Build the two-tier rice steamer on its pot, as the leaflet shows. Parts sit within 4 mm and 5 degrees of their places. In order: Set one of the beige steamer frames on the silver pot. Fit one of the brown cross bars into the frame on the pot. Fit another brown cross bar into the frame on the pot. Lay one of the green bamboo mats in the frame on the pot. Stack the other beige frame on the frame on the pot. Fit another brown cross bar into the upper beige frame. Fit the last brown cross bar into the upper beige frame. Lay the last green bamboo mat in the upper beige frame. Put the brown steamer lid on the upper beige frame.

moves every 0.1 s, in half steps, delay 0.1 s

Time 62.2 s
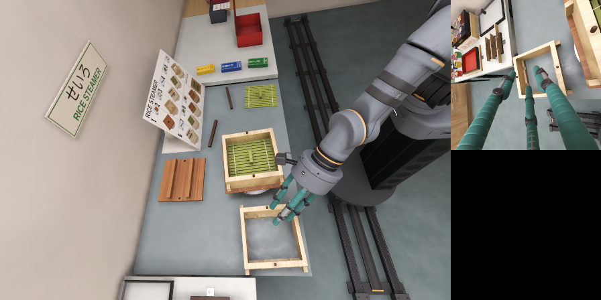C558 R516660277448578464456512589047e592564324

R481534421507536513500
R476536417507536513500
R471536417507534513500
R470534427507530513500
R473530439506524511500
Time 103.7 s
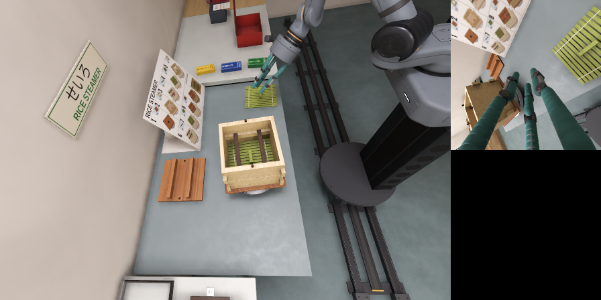C558 R511667419436574478509535593031e569555422

R503572588503538500500
R504570586504536498500
R504564578504534498500
R503554566503530500500
R500536547503520500500
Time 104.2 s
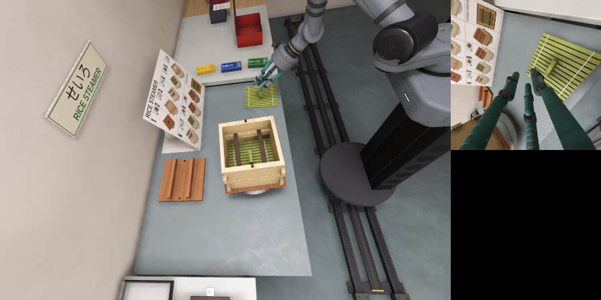C558 R513685440433575500538534586031e568571432

R498520528503512500500
R498508514503506500500
R499502504
hold
hold
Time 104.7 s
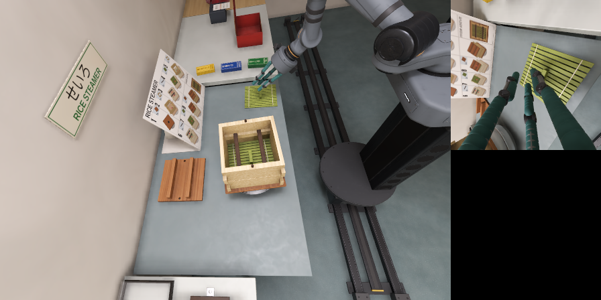C558 R512687444434575505543533584031e568574433

hold
R497504500500500500540
R497508500
R499510501
R500508500
R500506500
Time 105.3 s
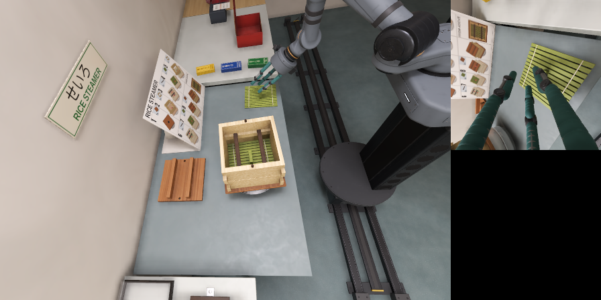C558 R512689444434575505543533584053e567576433

R500504500
R500504500
R500506500
R500518500
R500530500
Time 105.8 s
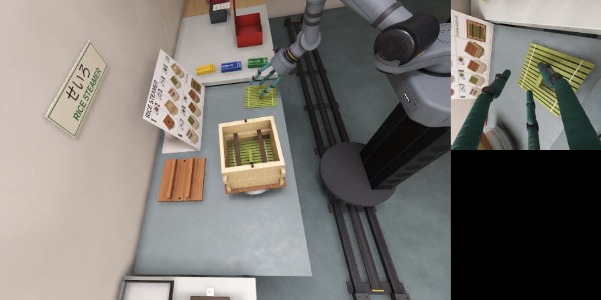C558 R512691444434575505543533584071e567578434

R500534500
R500532500
R500524500
R500514500
R500506500
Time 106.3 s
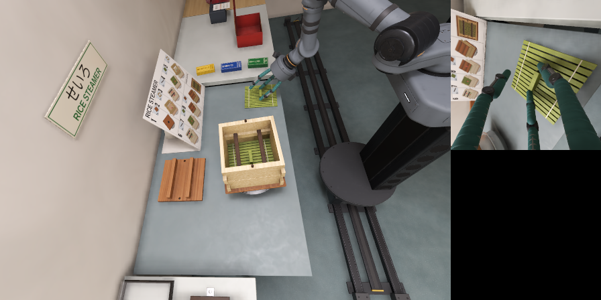C558 R512699444434575504543533584071e565585435

hold
hold
R500500500500500500460
R500500500500500500460
R500500500500500500460
R500500500500500500460
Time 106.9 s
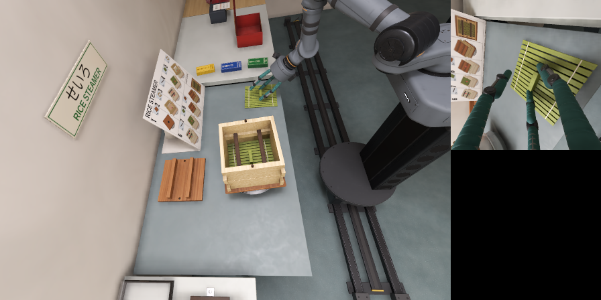C558 R512699444434575505543533584060e565585435

R500500500500500500460
R500500500500500500490
R500498500500500500490
R500486500500500500490
R500470500
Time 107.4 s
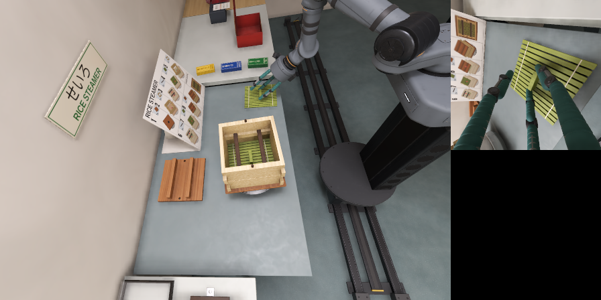C558 R512698444434575505543533584058e566584435

R493442502500498500500
R484418502500496500500
R479404505500494500500
R475398506500494500500
R472396507500494500500
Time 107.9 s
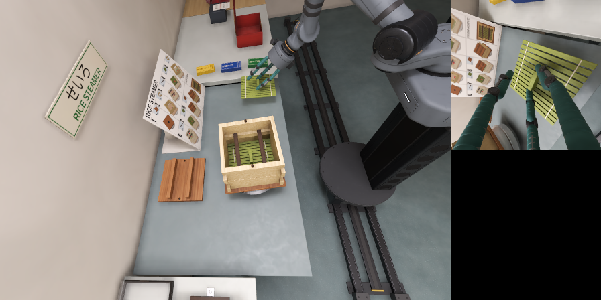C558 R508676445434575503540532586058e568564429

R472394507499492501500
R472394507500492503500
R473396508499492501500
R472396507499494501500
R472398507499494501500
